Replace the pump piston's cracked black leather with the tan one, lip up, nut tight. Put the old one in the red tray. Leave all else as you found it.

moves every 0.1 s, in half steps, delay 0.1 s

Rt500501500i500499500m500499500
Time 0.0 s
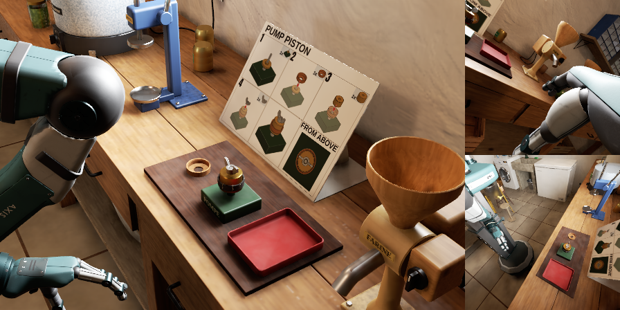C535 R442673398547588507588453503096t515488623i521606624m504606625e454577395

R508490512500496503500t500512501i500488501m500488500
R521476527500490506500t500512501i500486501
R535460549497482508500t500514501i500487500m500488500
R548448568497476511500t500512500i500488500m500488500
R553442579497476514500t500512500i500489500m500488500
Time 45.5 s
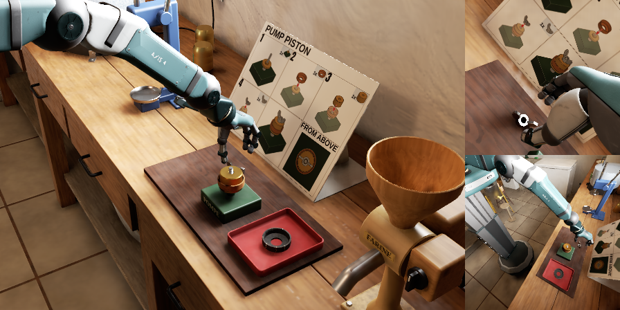C535 R502681514499600500573501568057t515510625i521583625m504582625e433573445

hold
hold
R501520499t500505500i500495500m500495500
R500540497
R499546499i500495500m500495500
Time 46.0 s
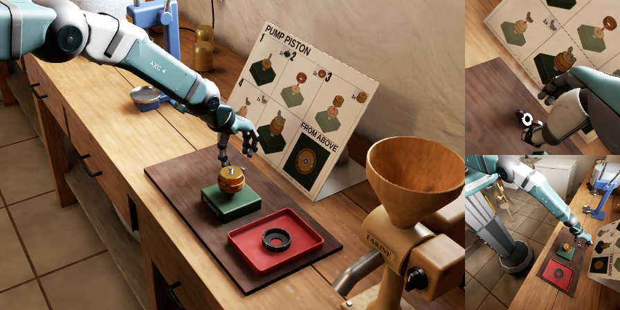C535 R502685514500600500573501568050t515514625i521579625m504579625e432579444

R501536501t500504500i500495500m500495500
R500522500t500504500i500495500m500495500
Rt500504500i500495500m500496500
Rt500504500i500495500m500496500
R500502500t500505500i500495500m500496500
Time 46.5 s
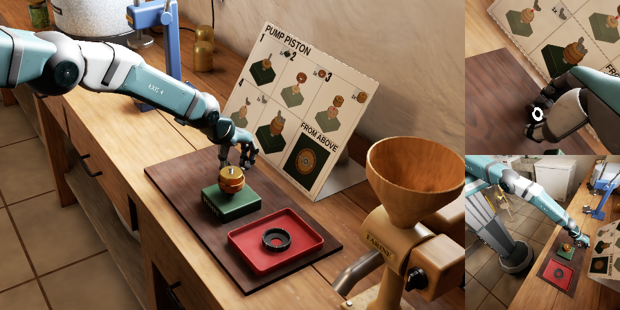C535 R502690514500600500573500568038t515519625i521572626m504572625e430588442

R500504500t500505500i500495500m500496500
R500504500t500505500i500494500m500496500
R500504500t500505500i500494500m500496500
R500504500t500505500i500494500m500496501
Rt500506500i500494500m500496501
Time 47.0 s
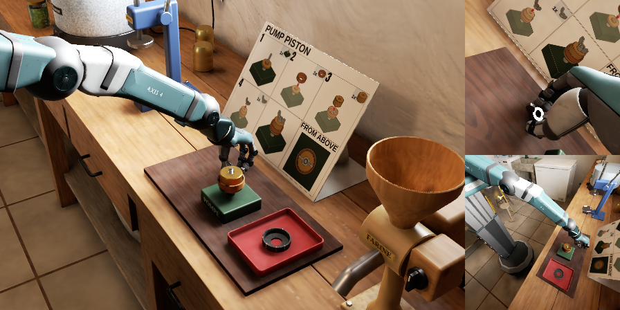C535 R502690514500600500573500568026t515524625i521564626m504566625e429591441

Rt500507500i500494500m500495500
Rt500508499i500494499m500494499
Rt500510499i500499500m500494500
Rt500511499i500501500m500495500
Rt500504499m500495500
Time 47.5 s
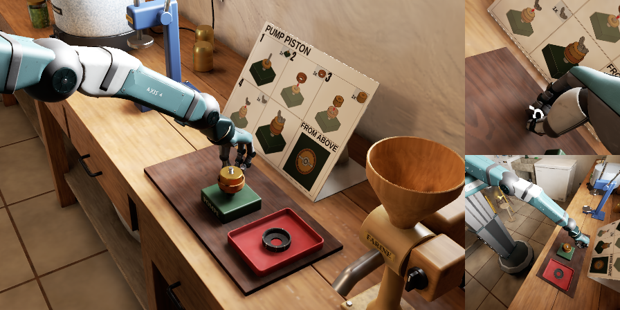C535 R502690514499600500573500568016t515527626i521559626m504558626e429591441

Rt500506499i500499500m500499500
Rt500511498i500495499m500498499
R501502499t501516496i499493498m500497498
R501490499t501519495i499492497m501496498
R503472500
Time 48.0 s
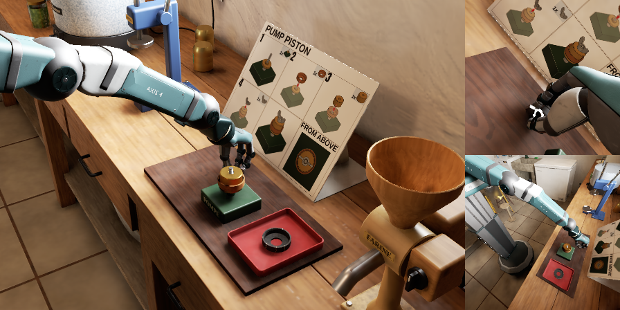C535 R502690514500600500573500568013t515530625i521558626m504558626e430588442

R503444500t501515496m501494498
R500426494m500494497
R496410479500502500500
R494408459499504501500
R493420432499508501500
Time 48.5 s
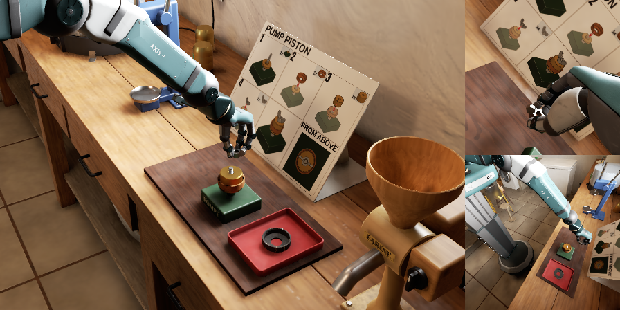C535 R502671510500600500574499567013t515530625i521558625m504558625e435558445

R491442412499510501500
R490464405499510501500
R491480409499510501500
R493494426499510501500
R496500446499508501500
